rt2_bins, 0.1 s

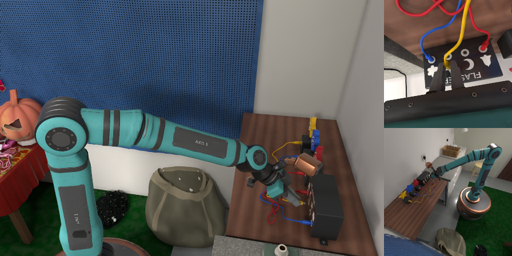R 765 -86 87, 65 -31 -70, 43 90 0, 12. Base. Camera 287 -709 873, 18 81 -56, 97 -23 -3

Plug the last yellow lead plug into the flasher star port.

0 129 127 122 128 127 128 254 128 128 128
